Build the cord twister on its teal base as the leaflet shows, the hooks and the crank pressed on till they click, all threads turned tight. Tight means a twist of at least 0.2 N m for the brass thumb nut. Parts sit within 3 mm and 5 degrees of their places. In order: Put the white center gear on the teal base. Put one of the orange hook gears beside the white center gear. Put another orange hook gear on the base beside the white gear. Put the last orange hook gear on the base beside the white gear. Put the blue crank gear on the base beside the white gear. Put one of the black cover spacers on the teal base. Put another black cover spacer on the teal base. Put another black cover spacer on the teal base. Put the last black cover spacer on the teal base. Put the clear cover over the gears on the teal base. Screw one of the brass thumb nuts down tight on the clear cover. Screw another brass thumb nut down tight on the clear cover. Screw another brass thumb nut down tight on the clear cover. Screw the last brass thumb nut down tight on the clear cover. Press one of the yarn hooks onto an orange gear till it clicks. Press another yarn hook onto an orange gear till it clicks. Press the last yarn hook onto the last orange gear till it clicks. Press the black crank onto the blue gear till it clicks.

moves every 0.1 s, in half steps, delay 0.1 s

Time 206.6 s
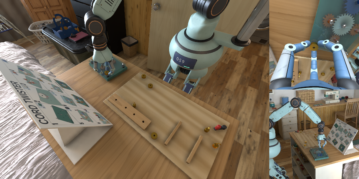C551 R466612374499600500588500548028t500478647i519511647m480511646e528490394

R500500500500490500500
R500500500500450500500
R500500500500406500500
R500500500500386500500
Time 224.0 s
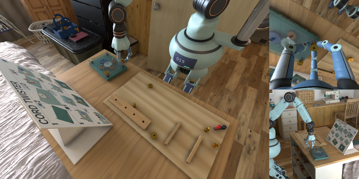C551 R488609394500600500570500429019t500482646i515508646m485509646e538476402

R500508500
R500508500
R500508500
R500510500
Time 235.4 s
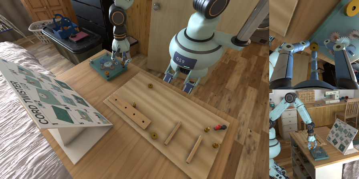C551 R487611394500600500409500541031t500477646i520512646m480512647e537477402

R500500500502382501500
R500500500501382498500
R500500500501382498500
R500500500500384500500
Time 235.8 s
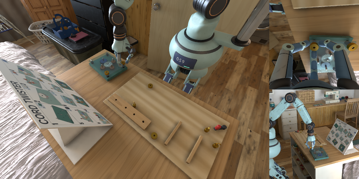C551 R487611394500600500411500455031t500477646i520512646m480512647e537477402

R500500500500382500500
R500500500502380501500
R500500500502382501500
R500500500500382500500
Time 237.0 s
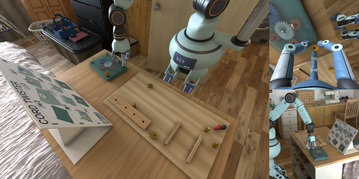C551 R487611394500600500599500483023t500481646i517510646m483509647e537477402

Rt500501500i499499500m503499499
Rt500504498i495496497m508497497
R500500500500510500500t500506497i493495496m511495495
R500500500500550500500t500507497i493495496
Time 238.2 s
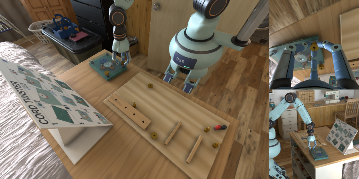C551 R487611394500600500474500403020t500482646i516509646m485509647e537477402

R500500500498620499500
R500498500500618500500
R501498498500618500500
R500498500500616500500
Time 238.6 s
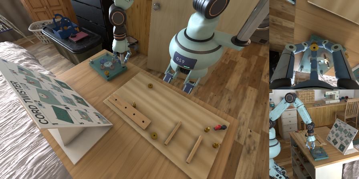C551 R488611394500600500413500450020t500482646i516509646m485508647e537477402

R500498500498618499500
R500500500497620501500
R500498500499620502500
R498498499500618500500
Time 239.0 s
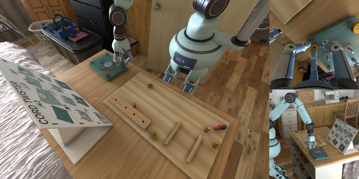C551 R488611394500600500412500547020t500482646i516509646m485508647e537477402

R498500499498618499500
R498498499498620499500
R500498500500618500500
R500498500500618500500t500508496i489496495m510494494
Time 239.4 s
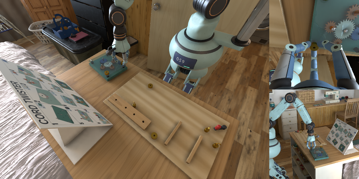C551 R488611394500600500471500596020t500482646i516509646m484508647e537477402

R497498501500618500500
R499498502500620500500
R500498500500618500500t500506497i492497496m508496496
R500498500500620500500t500502499i498499499m503499499
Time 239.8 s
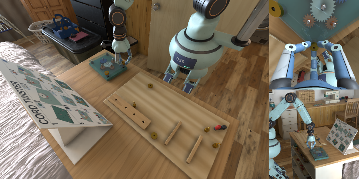C551 R487611394500600500565500576020t500482646i515509646m484508647e537477402

R499498502500610500500t500499500i501500500m499501500
R499498502499568502500t500497500i503501500m498501500
Rt500496500i504502500m497501500
R502500501500504500500
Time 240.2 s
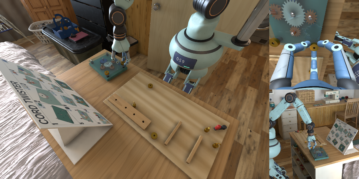C551 R487611394499600500595501533025t500479646i517510646m482510647e537477402

hold
Ri501501500m498502500
R501500498500490500500t500499500
R501500498500450500500
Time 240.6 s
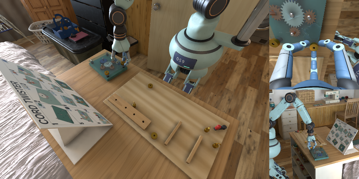C551 R487611394500600500594500535031t500477646i520511646m479511647e537477402

R500500500500406500500
R499500502502386501500
R500500500502384501500
R500500500500382500500
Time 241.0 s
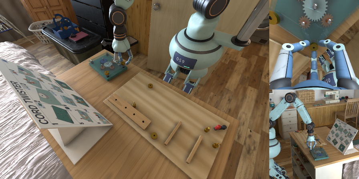C551 R487611394500600500552500586032t500476646i520512646m479512647e537477402

R500500500500380500500
R500500500502382501500
R500500500502380501500
R500500500500382500500
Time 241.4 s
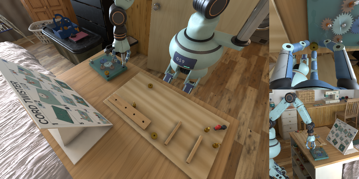C551 R487611394500600500455500589032t500476646i520512646m479512647e537477402

R500500500501382498500
R500500500501382498500
R500500500500382500500
R500500500500382500500
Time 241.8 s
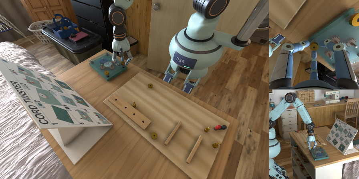C551 R488611394500600500405500531032t500476646i520512646m479512647e537477402

R500500500502380501500
R498500499502382501500
R500500500500382500500
R500500500500384500500
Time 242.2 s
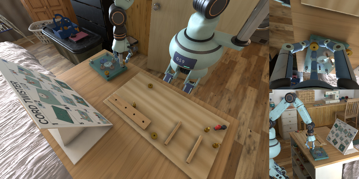C551 R487611394500600500424500436032t500476646i520512646m479512647e537477402

R500500500500384500500
R500500500500380500500
R500500500502382501500
R500500500502380501500
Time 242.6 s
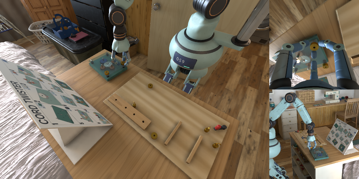C551 R487611394500600500502500400032t500476646i520512646m479512647e537477402

R500500500502382501500
R500500500500384500500
R500500500500382500500t500504500i496498500m505497499
R500500500502382501500
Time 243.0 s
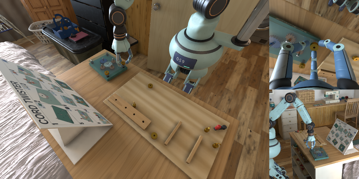C551 R487611394500600500579500439030t500477646i520511646m480512647e537477402

R500500500502390501500t500504500i496498500m505497500
R500500500500430500500t500504500i496498500m504498500
Rt500504500i496497500m500501500
Rt500502501i501500500
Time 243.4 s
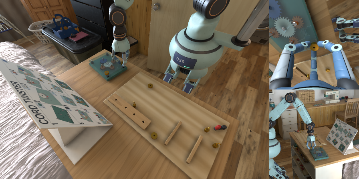C551 R487611394500600500599500488022t500481646i516510647m482509647e537477402

R500500500500500500500t500502499i496497498m507498498
Rt500505497i492494495m512494495
R500502500500508500500m511494496
R500500500500550500500i492495496m509495496
R501500503500594500500
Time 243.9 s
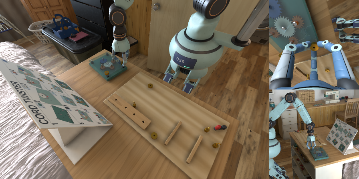C551 R487611394500600500599500485020t500482646i516509646m484509647e537477402

R501500503500614500500t500506497i491496496
R502500501500620500500t500507497i490496495m510494495
R502500501500620500500t500508497i488495495m511493494
R502500501498618499500
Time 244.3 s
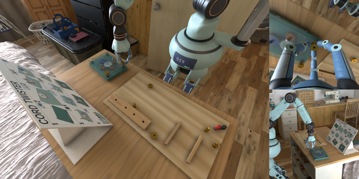C551 R487611394500600500550500413020t500482646i516509646m484509647e537477402

R502500501498618499500i489495495
R502500501500616500500
R500500500500618500500
R501500498498620499500
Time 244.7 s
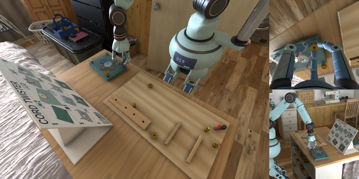C551 R488611394500600500475500403020t500483646i515509646m484509647e537477402

R500500500498618499500
R500500500498618499500
R501500498500618500500
R501500498500620500500
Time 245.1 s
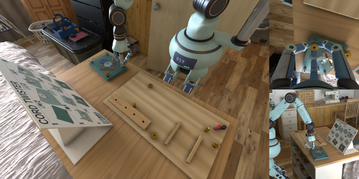C551 R488611394500600500404500470020t500483646i515509646m484508646e537477402

R500500500500618500500
R500500500500618500500
R500500500499620502500
R500500500497618501500
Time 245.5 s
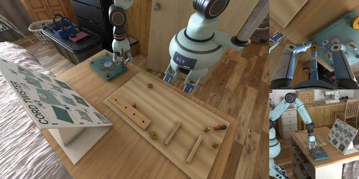C551 R488611394500600501412500547020t500483646i516509646m484509646e537477402

R498500499498618499500
R498500499500618500500
R500500500500618500500
R500500500500618500500
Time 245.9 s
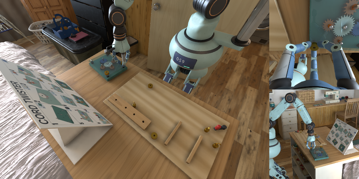C551 R488611394500600500482500598020t500483646i516509646m484508646e537477402

R499500502500618500500i488496494
R499500502500618500500t500506497i491497496m508495496
R500500500500618500500t500502499i497499499m503498499
R500500500500610500500t500499500i501500500m499501500
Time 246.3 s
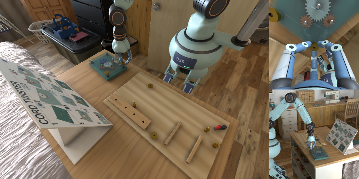C551 R487611394500600500573500569020t500482646i515509646m483508646e537477402

R500500500500570500500t500497500i503501500m498502500
R499500502500524500500t500496500i504502500m496502500
R500500500500504500500i503502500
R500500500t500498500
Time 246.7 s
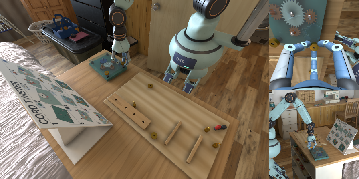C551 R487611394500600500595500532027t500478646i519511647m481510647e537477402

R500500500500492500500t500498500i501501500m499501500
R500500500500450500500
R500500500500406500500m500501500
R500500500500384500500
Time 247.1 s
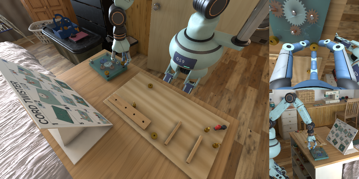C551 R487611394500600500583500555031t500476646i520512647m479511647e537477402

R500500500502382501500
R500500500502382501500
R500500500500382500500
R500500500500382500500
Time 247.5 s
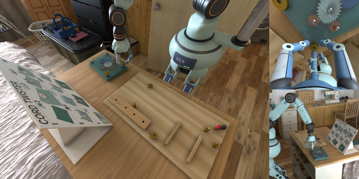C551 R487611394500600501520499598031t500476646i520512647m479512647e537477402

R500500500500384500500
R500500500500384500500
R500500500500382500500
R500500500500380500500
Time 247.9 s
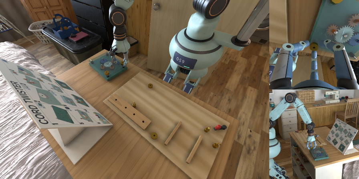C551 R487611394500600500428500569031t500476646i520512647m479512647e537477402

R500500500502382501500
R500500500502382501500
R500500500501382498500
R500500500501380498500
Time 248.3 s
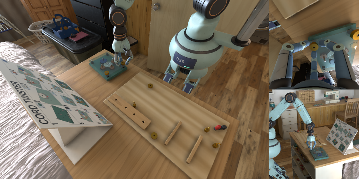C551 R487611394499600500400499498031t500476646i520512647m479512647e537477402

R500502500500382500500
R500500500502382501500
R500500500502382501500
R500500500500382500500
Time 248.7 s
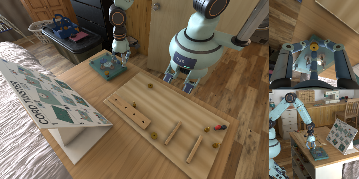C551 R487612394500600500439500421031t500476646i520512647m479512647e537477402

R500500500500382500500
R500500500502382501500
R500500500502382501500
R500500500500382500500
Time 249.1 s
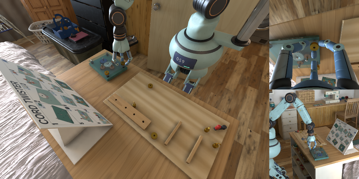C551 R487612394500600500535500406031t500476646i520512647m479512647e537477402

R500500500500380500500t500505500i496497500m505497500
R500500500502382501500
R500500500502390501500t500505500i496497500m505497500
R500500500500432500500t500505500i495498500m505497500
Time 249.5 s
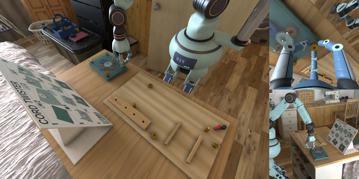C551 R487611394500600500595500468024t500480646i517510647m482510647e537477402

R500500500500476500500t500505500i499500499m501500499
R500500500500496500500t500505498i493495496m508496496
Rt500514492i481487488m521489487
Rt500522486i472482479m530483478
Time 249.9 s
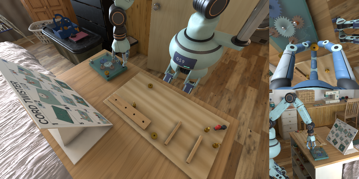C551 R487612394500600500599500488021t500483647i516510646m483509647e537477402

R500500500500504500500t500524486i471481478m531483477
R499498502500520500500t500523486m530483478
R500498500500540500500
R500498500500560500500
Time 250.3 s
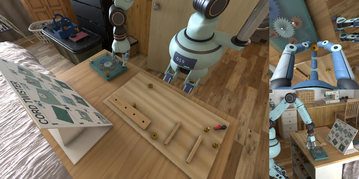C551 R487612394500600500597500477018t500483646i514510646m485509646e537477402

R499498502500576500500
R499498502500592500500
R500498500500604500500
R500498500498608499500m528481479
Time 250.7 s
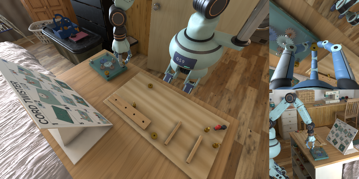C551 R487612394500600500566500425018t500484646i515509646m486509646e537477402

R500498500498610499500
R500498500500612500500
R500498500500610500500
R500498500500608500500
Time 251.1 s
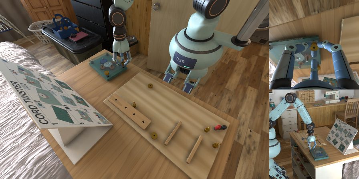C551 R487612394500600500489500401018t500483646i515509646m486509646e537478402

R500498500500610500500
R500498500499604502500
R500498500497594501500
R500498500498582499500
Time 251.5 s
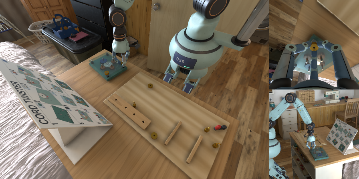C551 R487612394500600500421500439018t500483646i515509646m486509646e537477402

R500498500500574500500t500524486i472482479m527481479
R500498500500570500500
R500498500500570500500
R500498500500568500500
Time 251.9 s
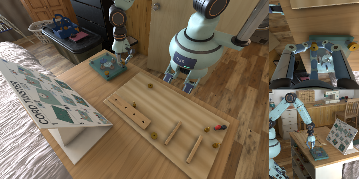C551 R487612394500600500400500491018t500483646i515509646m486508646e537478402

R500498500499568502500
R500498500499568502500
R500496500498568499500
R500498500498570499500
